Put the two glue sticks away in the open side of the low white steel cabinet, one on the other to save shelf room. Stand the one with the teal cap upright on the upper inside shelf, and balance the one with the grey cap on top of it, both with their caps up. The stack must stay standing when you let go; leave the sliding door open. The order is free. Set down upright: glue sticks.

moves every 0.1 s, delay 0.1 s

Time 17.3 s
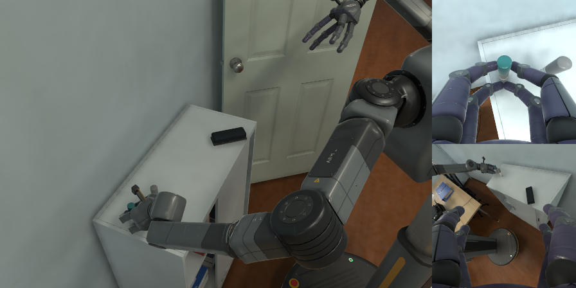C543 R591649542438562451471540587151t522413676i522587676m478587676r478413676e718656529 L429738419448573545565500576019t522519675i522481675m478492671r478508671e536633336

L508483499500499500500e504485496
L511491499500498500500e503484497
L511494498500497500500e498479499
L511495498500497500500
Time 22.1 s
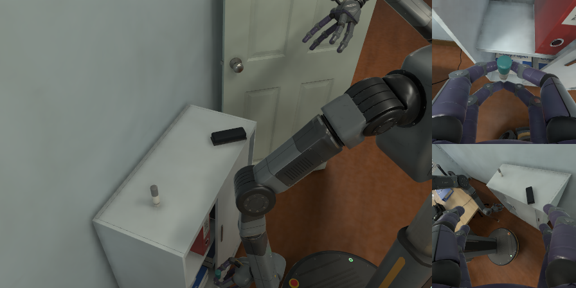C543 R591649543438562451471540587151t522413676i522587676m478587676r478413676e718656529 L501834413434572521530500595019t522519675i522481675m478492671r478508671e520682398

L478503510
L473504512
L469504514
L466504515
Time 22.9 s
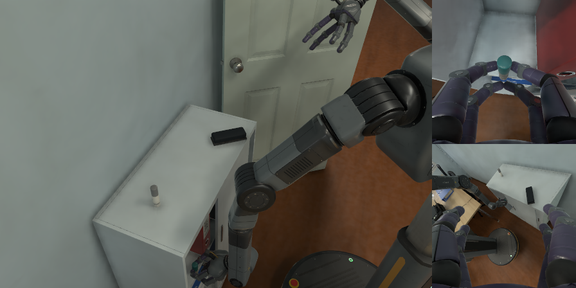C543 R591649543438562451471540587151t522413676i522587676m478587676r478413676e718656529 L476838424434572521530500595019t522519675i522481675m478492671r478508671e521684403

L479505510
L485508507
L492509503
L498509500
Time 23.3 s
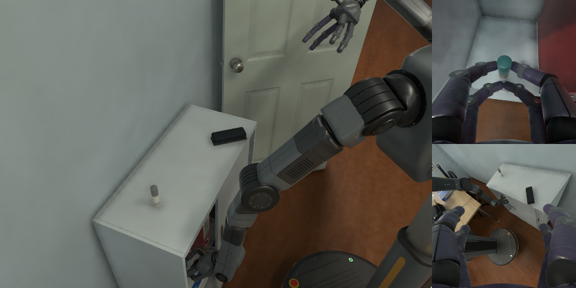C543 R591649543438562451471540587151t522413676i522587676m478587676r478413676e718656529 L466840428434572521530500595019t522519675i522481675m478492671r478508671e525688405

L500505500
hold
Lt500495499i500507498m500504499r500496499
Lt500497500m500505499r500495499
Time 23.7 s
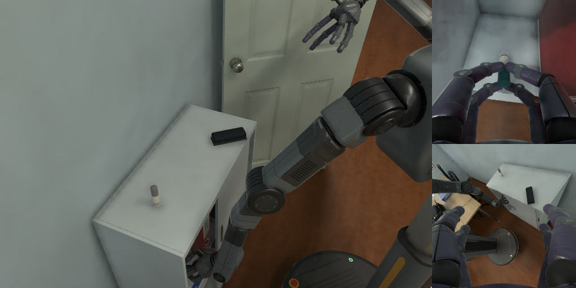C543 R591649542438562451471540587151t522413676i522587676m478587676r478413676e718656529 L465843429434572521530500595000t522510672i522493671m478492671r478508671e529691406

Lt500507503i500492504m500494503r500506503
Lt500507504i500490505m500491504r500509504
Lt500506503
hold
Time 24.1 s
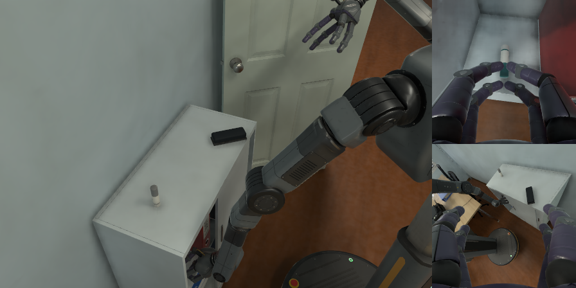C543 R591649543438562451471540587151t522413676i522587676m478587676r478413676e718656529 L465843429434572521530500595008t522515675i522488674m478488674r478512674e529691406

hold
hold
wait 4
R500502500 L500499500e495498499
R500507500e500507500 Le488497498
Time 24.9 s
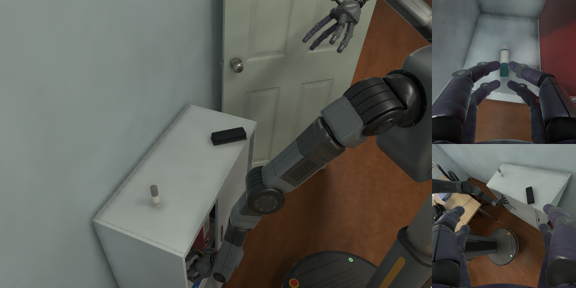C543 R591649543438562451471540587151t522413676i522587676m478587676r478413676e718656529 L465843429434572521530500595014t522517676i522484676m478483676r478517676e529691406

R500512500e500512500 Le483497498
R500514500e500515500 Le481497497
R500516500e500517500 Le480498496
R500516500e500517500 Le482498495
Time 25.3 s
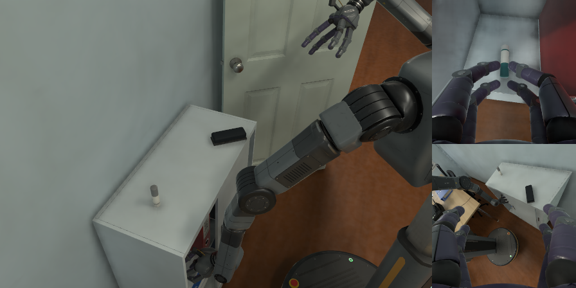C543 R591654543438562451471540587151t522413676i522587676m478587676r478413676e718661529 L465843429434572520530500595014t522517676i522484676m478483676r478517676e522690405

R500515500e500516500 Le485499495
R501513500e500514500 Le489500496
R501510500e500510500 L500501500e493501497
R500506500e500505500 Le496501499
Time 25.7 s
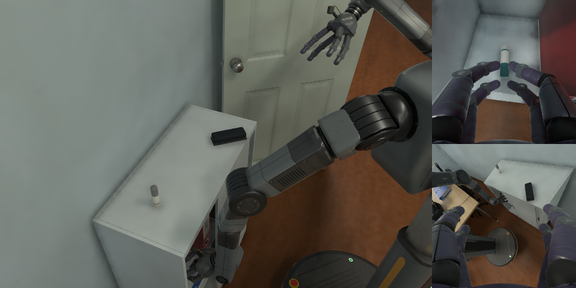C543 R591661543438561451471540587151t522413676i522587676m478587676r478413676e718668529 L465843429434572520530500595014t522517676i522484676m478483676r478517676e516689403

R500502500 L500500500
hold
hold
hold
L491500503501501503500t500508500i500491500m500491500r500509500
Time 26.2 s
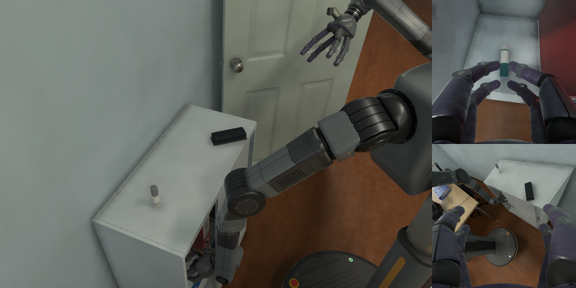C543 R591662543438562451471540587151t522413676i522587676m478587676r478413676e718669529 L465843429434572521530500595014t522517676i522484676m478483676r478517676e514689403

L482500506502501506500t500511500i500489500m500489500r500511500
L480500507503501507500
L483500506502501506500
L491500503501500503500
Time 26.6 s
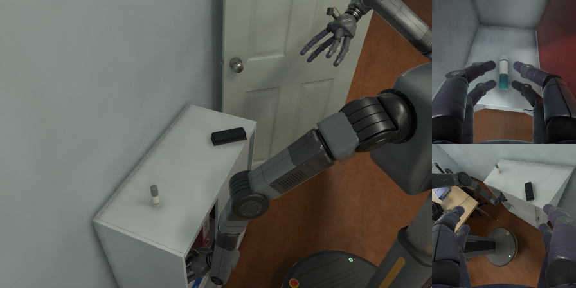C543 R591662543438562451471540587151t522413676i522587676m478587676r478413676e718669529 L458843431429566524532500595034t522527676i522474676m478473676r478527676e518693404

hold
hold
hold
hold
L499509500t500498499i500503499m500502499r500498499
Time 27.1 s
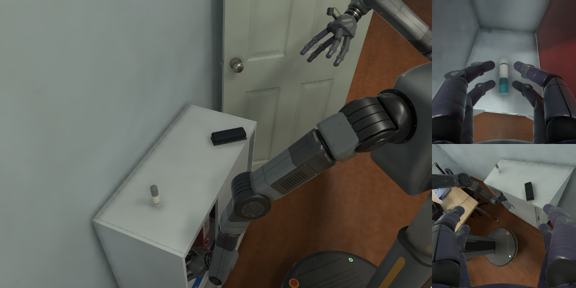C543 R591662543438562451471540587151t522413676i522587676m478587676r478413676e718669529 L456843432428565524532500595036t522528676i522473676m478473676r478527676e519695404

L499517500500500501500t500494498i500508497m500508498r500493498
L501517501t500498500i500503500m500502500r500498500
L501512501t500496499i500506499m500506499r500494499
L500506500500500500500t500502501i500497501m500497501r500502501
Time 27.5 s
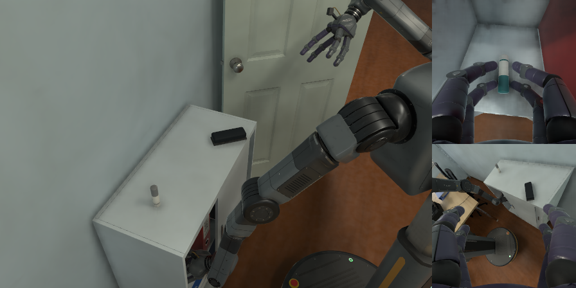C543 R591662543438562451471540587151t522413676i522587676m478587676r478413676e718669529 L456849432427564524532500595027t522524675i522477675m478477675r478524675e527702406

hold
Li500496501
Lr500502501
L500500500t500497501i500503501m500503501r500497501
Lt500496500i500504500r500496500
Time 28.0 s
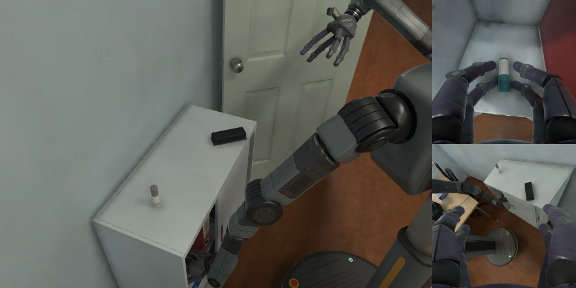C543 R591662543438562451471540587151t522413676i522587676m478587676r478413676e718669529 L456850432427564524532500595031t522525676i522475675m478475675r478525675e529704406

Lt500495500i500505500m500504500r500495500
Lt500494500i500505500m500506500r500495500
Li500505500m500506500r500495500
Lt500499500i500501500m500502500r500498500
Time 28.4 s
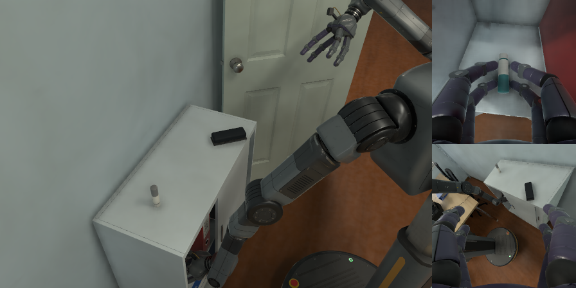C543 R591662543438562451471540587151t522413676i522587676m478587676r478413676e718669529 L456850432427564524532500595022t522521676i522479676m478478676r478521676e529704406

Lt500500499i500501499m500503498r500497498
Lt500499500i500501500m500505499r500496499
Lm500506499r500495499
Lm500507500r500495500
Lm500507499r500494499
Lm500508498r500493499
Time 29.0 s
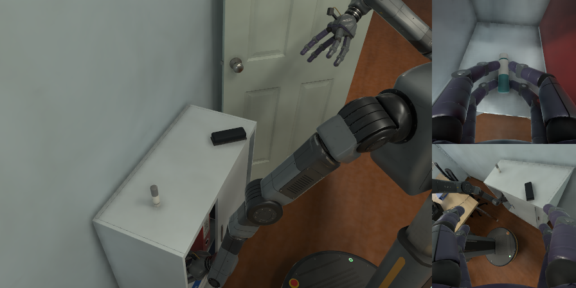C543 R592662543438561451471540587151t522413676i522587676m478587676r478413676e718669529 L456850432427564524532500595014t522516676i522483676m478480677r478520677e529704406

Lm500508498
Lm500509497r500492498
L500496500m500510497
L500490500r500491497
L499487500m500511497
L499486500m500511496r500490497
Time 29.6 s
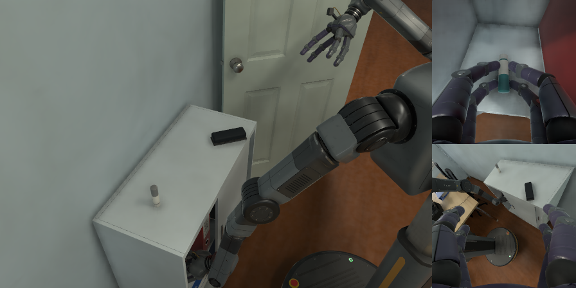C543 R591662543438562451471540587151t522413676i522587676m478587676r478413676e718669529 L456849432427564524532500595014t522516676i522483676m478480677r478520677e526701406

L500486500m500512496r500489496
L500486501
L500487500m500513495r500488496
L499487500r500488495
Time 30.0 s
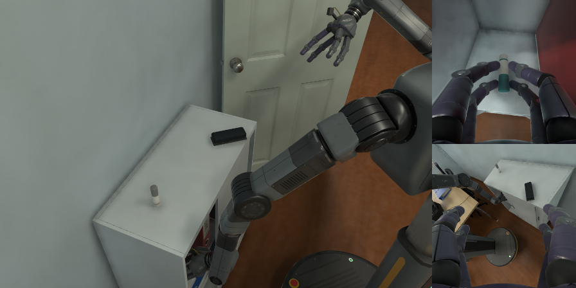C543 R591662543438561451471540587151t522413676i522587676m478587676r478413676e718669529 L456842432427564524532500595014t522516676i522483676m478480677r478520677e519694404

L501487500m500514495r500487495
L502487499m500514495r500486495
L502487499m500514494r500486495
L504488498m500515494r500485495
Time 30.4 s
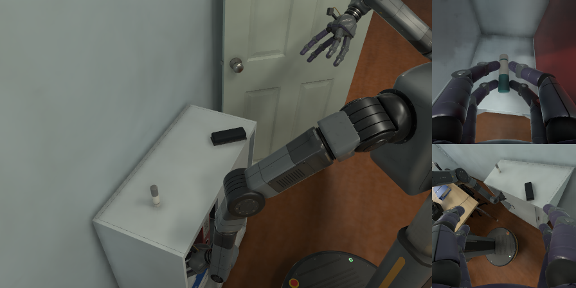C543 R591662543438562451471540587151t522413676i522587676m478587676r478413676e718669529 L457836432427564524532500595014t522516676i522483676m478481677r478520677e514688402

L506489497r500485494
L507490496m500516494r500484494
L508491496
L509491496r500483494
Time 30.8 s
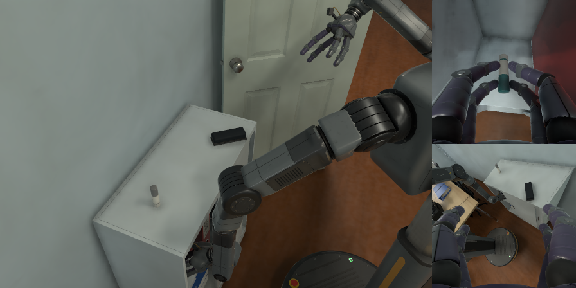C543 R591662543438562451471540587151t522413676i522587676m478587676r478413676e718669529 L459832431427564524532500595014t522516676i522483676m478481677r478520677e510683399

L510493496m500517493r500483493
L508495495r500482493
L505498497m500518493
L502499499r500481493
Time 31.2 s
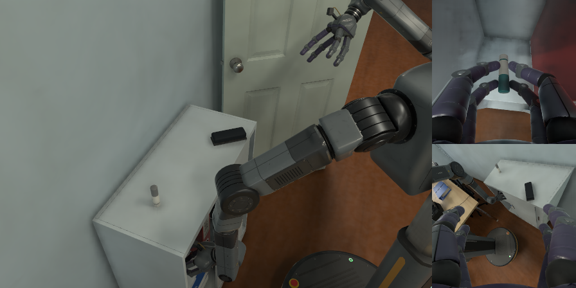C543 R591662543438562451471540587151t522413676i522587676m478587676r478413676e718669529 L463828429427564524532500595014t522516676i522483676m478481676r478519677e509680397

hold
Lm500519492r500480492
hold
Lm500520492r500479492
L500501500
L498508501r500478491
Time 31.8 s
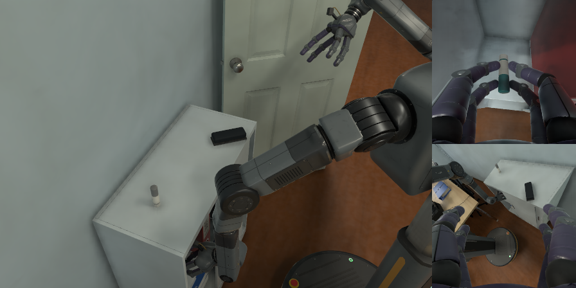C543 R591662543438562451471540587151t522413676i522587676m478587676r478413676e718669529 L463828429427564524532500595014t522516676i522483676m478481676r478519677e509680397

L496515502m500521492
L496519502r500477491e510518511
L495519502m500522491
L495519503r500477490
